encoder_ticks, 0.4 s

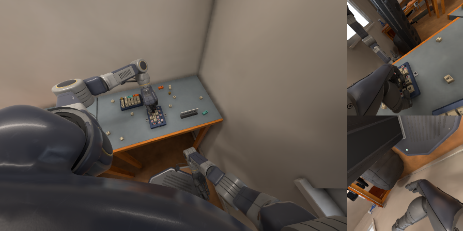R joints -29 20 -37 24 28 -109 8, 109 -148 656, -73 -62 27, -19 -19 -96, 96, tips 15 -12 123, 21 106 124, 4 106 125, -13 107 122, -28 104 102. L joints 52 71 -95 62 105 -99 -126, 431 298 843, 0 0 -100, 74 67 0, 13, tips 17 -27 106, 17 -68 108, 6 -42 70, -10 -40 62, -21 -39 57. Torso joints 592. Base. Camera 99 25 1437, 48 18 -86, 34 -94 0
1718,2271,1622,2322,2363,805,2143,96,15,-12,123,21,106,124,4,106,125,-13,107,122,-28,104,102,2638,2851,972,2752,3238,918,611,13,17,-27,106,17,-68,108,6,-42,70,-10,-40,62,-21,-39,57,592,0,0,2048

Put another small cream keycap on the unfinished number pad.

1715,2273,1622,2318,2365,808,2141,96,15,-12,123,21,106,124,4,106,125,-13,107,122,-28,104,102,2909,2844,906,2904,3220,915,584,21,17,-22,106,17,-71,107,6,-44,74,-10,-40,65,-21,-39,60,592,0,0,2048
